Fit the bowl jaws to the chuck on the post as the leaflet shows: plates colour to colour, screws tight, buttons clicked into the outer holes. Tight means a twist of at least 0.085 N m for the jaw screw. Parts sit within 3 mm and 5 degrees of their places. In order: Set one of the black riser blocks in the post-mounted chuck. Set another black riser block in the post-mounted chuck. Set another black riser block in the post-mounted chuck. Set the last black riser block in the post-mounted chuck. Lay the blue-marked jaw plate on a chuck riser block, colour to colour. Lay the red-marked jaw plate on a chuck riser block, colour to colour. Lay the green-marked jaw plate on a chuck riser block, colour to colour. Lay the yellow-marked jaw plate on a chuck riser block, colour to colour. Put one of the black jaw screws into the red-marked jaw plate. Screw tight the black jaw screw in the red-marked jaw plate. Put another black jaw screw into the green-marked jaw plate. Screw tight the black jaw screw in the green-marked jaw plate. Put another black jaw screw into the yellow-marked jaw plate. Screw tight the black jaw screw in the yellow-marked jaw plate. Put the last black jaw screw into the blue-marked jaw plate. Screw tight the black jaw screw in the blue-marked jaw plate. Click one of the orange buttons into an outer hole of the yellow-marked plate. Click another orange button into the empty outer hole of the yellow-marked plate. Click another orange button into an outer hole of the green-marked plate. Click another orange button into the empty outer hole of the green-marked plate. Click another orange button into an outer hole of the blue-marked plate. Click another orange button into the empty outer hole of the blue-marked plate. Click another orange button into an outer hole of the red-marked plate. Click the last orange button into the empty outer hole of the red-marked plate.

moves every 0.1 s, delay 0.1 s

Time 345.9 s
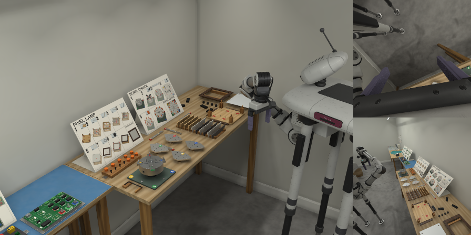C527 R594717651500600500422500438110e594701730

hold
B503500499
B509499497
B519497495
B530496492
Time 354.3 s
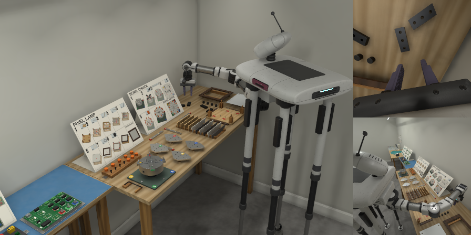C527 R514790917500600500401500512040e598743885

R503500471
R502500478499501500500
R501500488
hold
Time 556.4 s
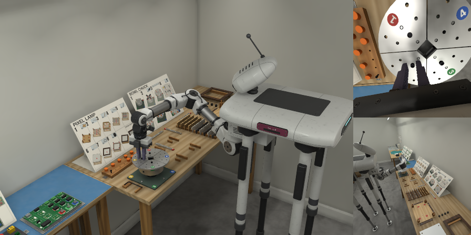C527 R449775675500600499589500455018e515718736

hold
hold
hold
R501501500501475500500
R501501500501450500500
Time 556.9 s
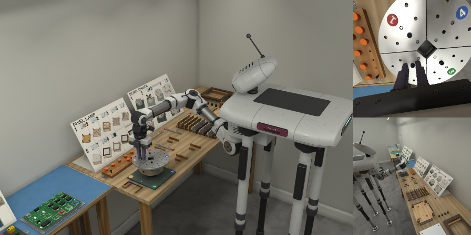C527 R449775675500600499591500457017e515718736

R500501499500438500500e494522506
R500500500500437500500
R500500500500437500500
R500500500500437500500
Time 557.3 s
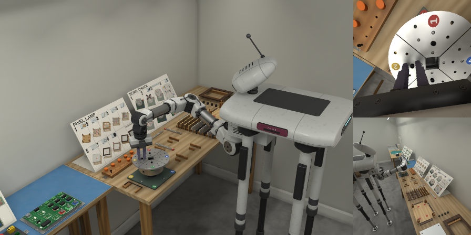C527 R450776675500600500586500552017e513727738

R500500500500437500500
R500501500500437500500e495518502
R500500500500437500500
R500500500500437500500e499503500
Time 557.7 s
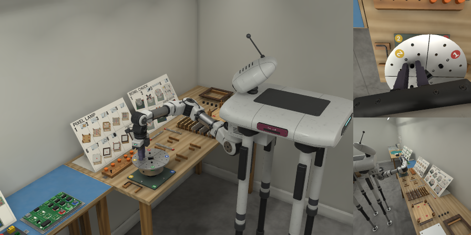C527 R450776675500600499524501597017e511732739

R500500500500437501500
R500500500500437501500e499503500
R500501500500437500500e501496500
R500500500500437500500
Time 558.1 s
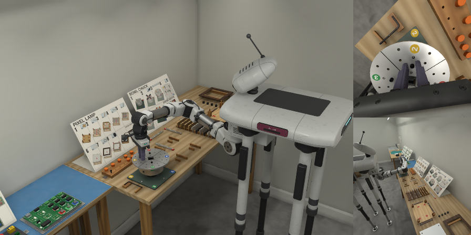C527 R449776675499600499439500579017e511735739

R500499500500437500500
R500500500500437500500e500498499
R499501500501437500500
R500500500500437500500
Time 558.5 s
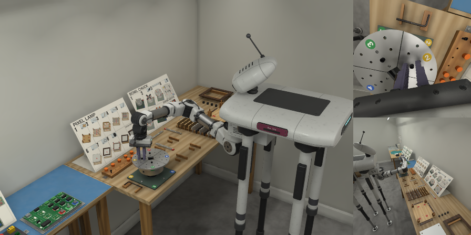C527 R449776675499600500400499491017e511733738

R500500500500437500500e501498500
R500500501500437500500
R501499500500437500500
R500500499500441500483e501497500
